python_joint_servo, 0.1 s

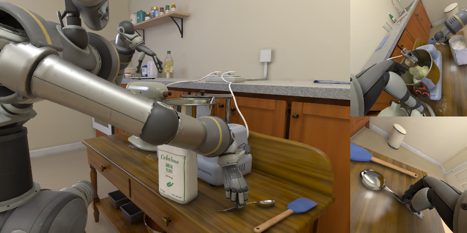R joints 112 -6 -94 51 -135 95 -40, 770 40 19, 5 10 -99, 27 -96 -9, 0, tips 12 35 103, 20 43 105, 5 44 104, -8 34 48, -18 34 44. L joints 18 61 96 142 104 -115 25, 418 397 418, 0 0 -100, -100 0 0, 81, tips 13 10 103, 18 -89 104, 3 -90 105, -11 -90 102, -24 -88 86. Torso joints 42. Camera 661 -622 408, -12 98 -18, 99 12 -1
right.servo_j([1.948, -0.105, -1.639, 0.898, -2.354, 1.655, -0.700])
right.gripper.move(0.000)
right.move_thumb(0.012, 0.035, 0.103)
right.move_index(0.020, 0.043, 0.105)
right.move_middle(0.005, 0.044, 0.104)
right.move_ring(-0.008, 0.034, 0.048)
right.move_little(-0.018, 0.034, 0.044)
left.servo_j([0.317, 1.056, 1.672, 2.476, 1.818, -2.009, 0.435])
left.gripper.move(0.081)
left.move_thumb(0.013, 0.010, 0.103)
left.move_index(0.018, -0.089, 0.104)
left.move_middle(0.003, -0.090, 0.105)
left.move_ring(-0.011, -0.090, 0.102)
left.move_little(-0.024, -0.088, 0.086)
torso.move(0.042)

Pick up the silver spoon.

right.servo_j([1.945, -0.108, -1.641, 0.889, -2.355, 1.651, -0.702])
right.move_thumb(0.013, 0.033, 0.103)
right.move_index(0.019, 0.045, 0.105)
right.move_middle(0.005, 0.047, 0.105)
right.move_ring(-0.008, 0.035, 0.050)
right.move_little(-0.018, 0.034, 0.045)
